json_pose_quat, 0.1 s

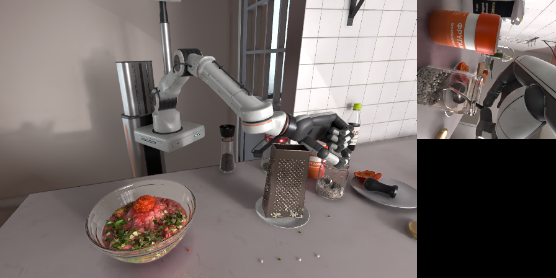R 937 -105 125, 88 0 -48, 6 99 11, 0, tips 24 54 155, 26 76 157, 9 62 99, -14 58 87, -30 57 79. Camera 964 -768 408, -58 73 -35, 79 61 -3
{"arm": {"position": [0.937, -0.105, 0.125], "rotation": [0.508, 0.055, 0.859, 0.034], "gripper": 0.000, "thumb": [0.024, 0.054, 0.155], "index": [0.026, 0.076, 0.157], "middle": [0.009, 0.062, 0.099], "ring": [-0.014, 0.058, 0.087], "little": [-0.030, 0.057, 0.079]}}

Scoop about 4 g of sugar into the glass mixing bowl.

{"arm": {"position": [0.941, -0.109, 0.128], "rotation": [0.485, 0.081, 0.870, 0.024], "thumb": [0.024, 0.057, 0.152], "index": [0.027, 0.073, 0.155], "middle": [0.008, 0.062, 0.100]}}
